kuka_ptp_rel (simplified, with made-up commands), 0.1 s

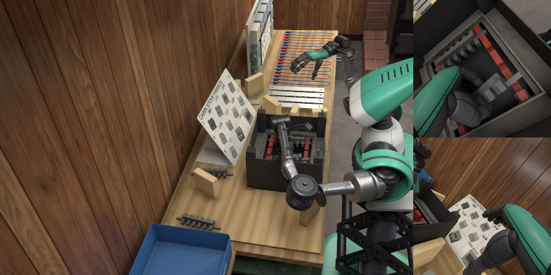R joints 25 48 53 124 99 -97 -8, 363 -362 314, 47 33 -82, 68 46 57, 96, tips 15 -12 123, 21 106 124, 4 106 125, -13 107 122, -28 104 102. L joints 106 33 -84 108 106 -83 -13, 391 18 131, -6 36 -93, 1 93 36, 21, tips 18 -33 123, 22 -71 125, 5 -68 124, -12 -73 121, -28 -70 109. Torso joints 226. Base. Camera 258 1339 1360, 26 -73 -63, -96 -25 -11

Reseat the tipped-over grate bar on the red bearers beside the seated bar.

L: PTP_REL {A1 1.21, A2 -0.45, A3 1.45, A4 -1.10, A5 1.48, A6 -1.80, A7 0.07}
L: GRIP(6.0)
